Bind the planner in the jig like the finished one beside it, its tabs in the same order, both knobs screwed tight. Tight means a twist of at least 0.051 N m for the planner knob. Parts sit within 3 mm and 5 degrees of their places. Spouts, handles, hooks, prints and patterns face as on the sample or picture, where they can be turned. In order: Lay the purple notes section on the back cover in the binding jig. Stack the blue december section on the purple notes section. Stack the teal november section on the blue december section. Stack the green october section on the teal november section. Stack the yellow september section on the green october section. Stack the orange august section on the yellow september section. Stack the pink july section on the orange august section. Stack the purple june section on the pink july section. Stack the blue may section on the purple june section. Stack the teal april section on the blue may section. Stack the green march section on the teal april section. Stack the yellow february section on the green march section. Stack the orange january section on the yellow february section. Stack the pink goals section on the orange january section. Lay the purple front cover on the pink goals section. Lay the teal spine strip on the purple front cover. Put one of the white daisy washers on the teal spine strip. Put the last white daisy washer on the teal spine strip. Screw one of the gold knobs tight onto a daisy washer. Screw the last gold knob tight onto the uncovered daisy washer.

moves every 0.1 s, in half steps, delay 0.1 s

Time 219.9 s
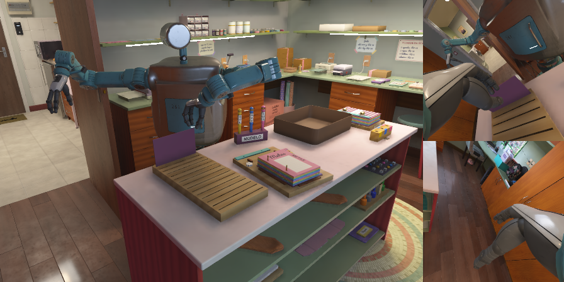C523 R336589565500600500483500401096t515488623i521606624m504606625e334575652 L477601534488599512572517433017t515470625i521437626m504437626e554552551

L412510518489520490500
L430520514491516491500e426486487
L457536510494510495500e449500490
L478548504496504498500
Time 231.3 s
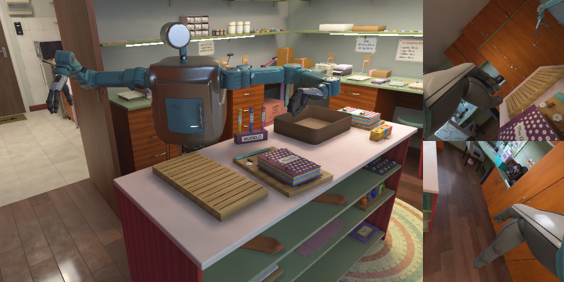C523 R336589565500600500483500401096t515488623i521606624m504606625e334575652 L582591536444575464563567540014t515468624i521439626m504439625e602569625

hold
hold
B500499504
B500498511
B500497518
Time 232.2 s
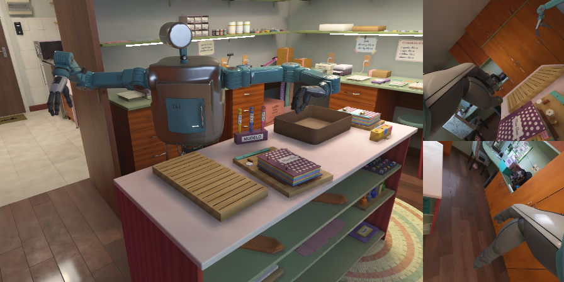C523 R342589553500600500493500400096t515488623i521606624m504606625e332575637 L591591547447574459559567545014t515468624i521439626m504439625e602569640

B501492551
B501491556
B501490561
B501489566
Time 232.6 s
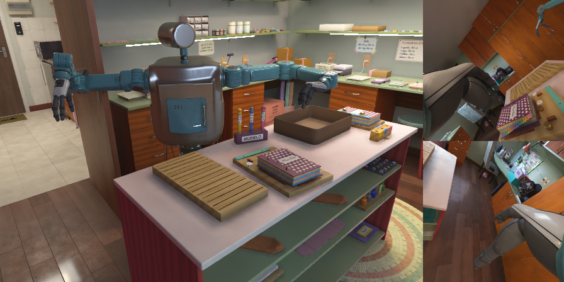C523 R357589533500600500509500400096t515488623i521606624m504606625e333575613 L603591568455574451551567554014t515468624i521439626m504439625e598569663

B501488571
B501488574
B502488576
B502487578
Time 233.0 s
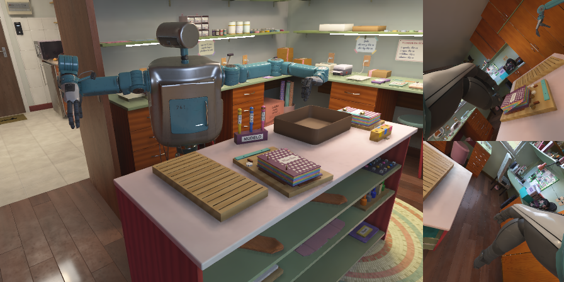C523 R381589511500600500531500405096t515488623i521606624m504606625e340575582 L613591599467574442537567564014t515468624i521439626m504439625e587569691

B502487580
B502487581
B502487581
B501487580
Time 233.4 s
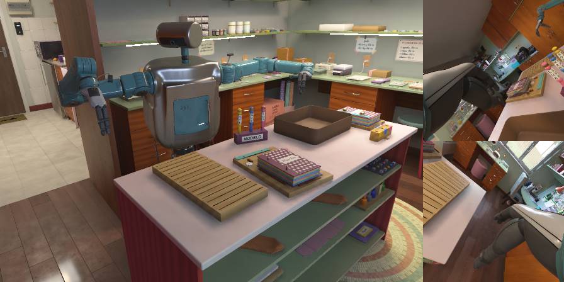C523 R413589492500600500554500416096t515488623i521606624m504606625e356575551 L616591636482574435520567571014t515468624i521439626m504439625e567569719

B501487579
B502487577
B502488574
B501489571
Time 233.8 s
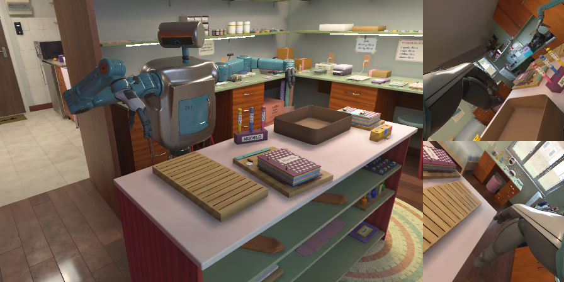C523 R448589483500600500573500432096t515488623i521606624m504606625e378575526 L609591672499574433502567574014t515468624i521439626m504439625e543569740

B501489568
B501489564
B501490559
B501492553
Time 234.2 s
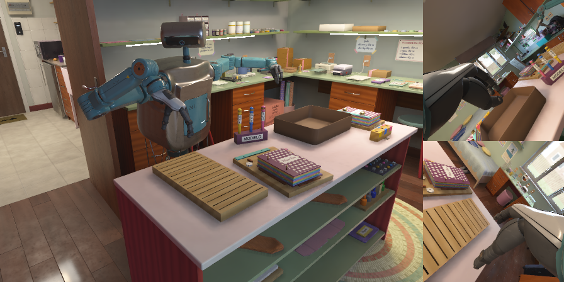C523 R479589482500600500586500448096t515488623i521606624m504606625e400575510 L597591700513574434486567573014t515468624i521439626m504439625e519569753

B501493547
B501493541
B501494535
B500495528
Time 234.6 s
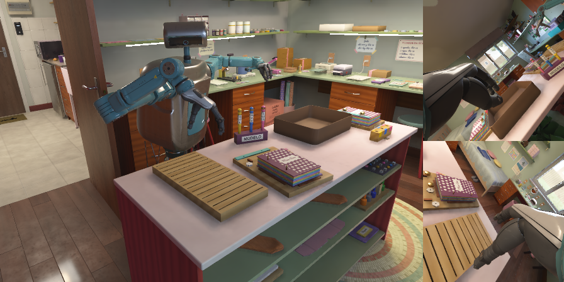C523 R502589485500600500593500462096t515488623i521606624m504606625e416575502 L585591719523574437475567570014t515468624i521439626m504439625e502569758

B500497521
B500498514
hold
L500500500
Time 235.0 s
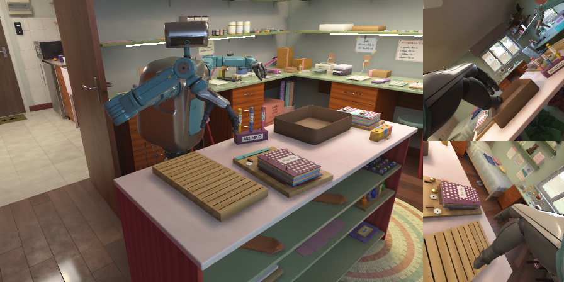C523 R508589487500600500594500466096t515488623i521606624m504606625e422575500 L581591724525574438472567569014t515468624i521439626m504439625e496569759

hold
hold
hold
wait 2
R500502500502502501500
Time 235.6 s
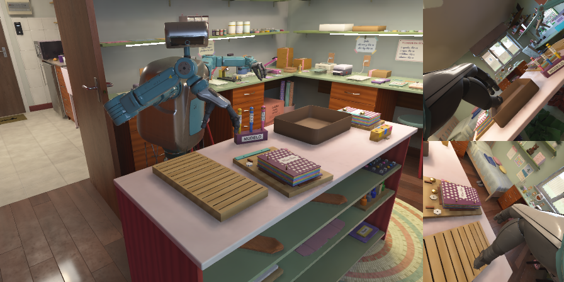C523 R508589487500600500594500466096t515488623i521606624m504606625e422575500 L581591724525574438472567569014t515468624i521439626m504439625e496569759

R499504502
R499508502504504500500
R499510502505506498500
R498510504507506499500e501512503
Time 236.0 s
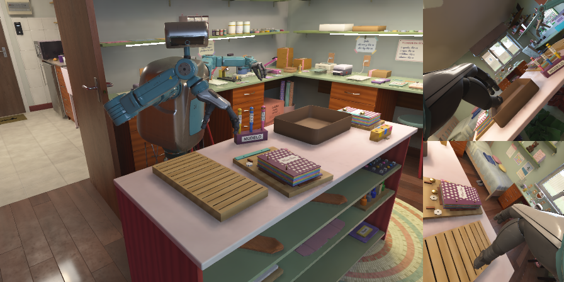C523 R508590487500600503593501463096t515488623i521606624m504606625e422576500 L581591724525574438472567569014t515468624i521439626m504439625e496569759

R498512504506506501500e502512501
R500514504509508500500e499514502
R501516507511510501500e502514501
R502518510511510501500e504518500
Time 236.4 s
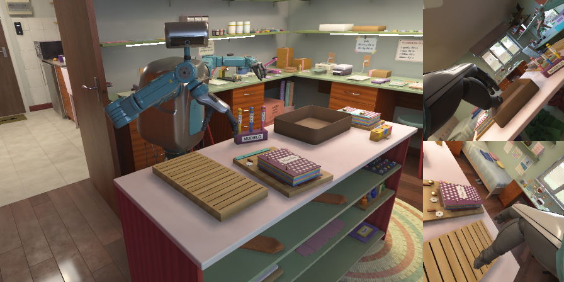C523 R507593488500600510591504458096t515488623i521606624m504606625e422579500 L581591724525574438472567569014t515468624i521439626m504439625e496569759

R504520511512510499500e506522501
R504522513513510500500e502520501
R507522517515510501500e504518500
R512524520515510501500e512522499
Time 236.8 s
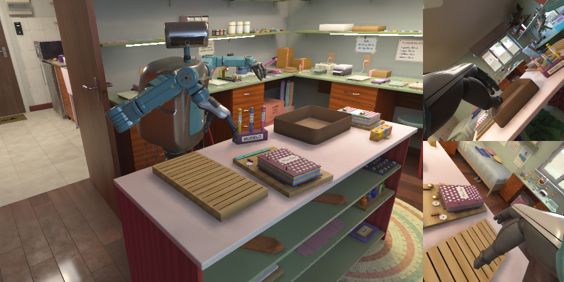C523 R509598492501598519587509452096t515488623i521606624m504606625e423583500 L581591724525574438472567569014t515468624i521439626m504439625e496570759

R515522523515510501500e512524499
R518524527515510501500e519524498
R520524531515510501500e519522498
R525522535515508501500e523522498
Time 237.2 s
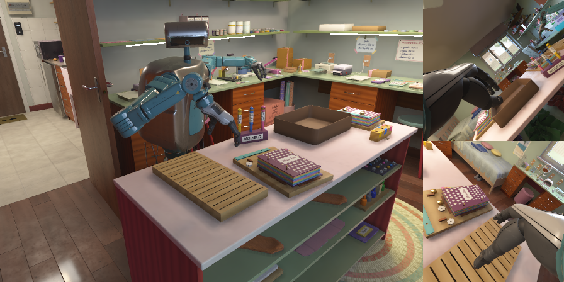C523 R513603498502595530583515447096t515488623i521606624m504606625e427588500 L581591724525574438472567569014t515468624i521439626m504439625e496569759

R528520539517506502500e529522497
R530516542517506502500e533522497
R534514544514506503500e536518496
R534512548512504504500e540514496
